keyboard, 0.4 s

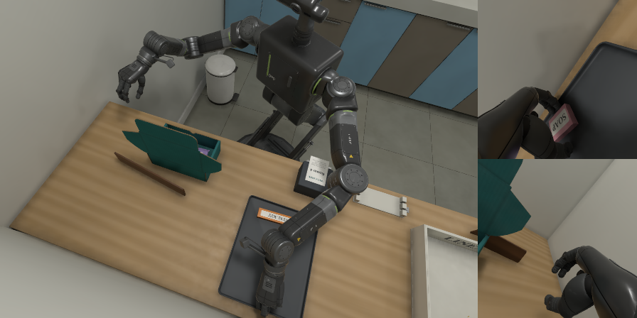R -368 756 681, -26 91 -33, -56 -43 -71, 38, tips 15 20 124, 24 73 125, 6 74 125, -10 40 66, -22 39 60. L 157 901 4, 30 94 -17, 41 3 91, 58, tips 15 -10 124, 24 -84 125, 6 -84 125, -10 -40 66, -22 -39 60. Base. Camera 1772, 6 87 48, 100 -7 0

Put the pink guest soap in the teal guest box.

L> x17 thumb 0 -11 0 index 0 11 0 middle 0 10 0
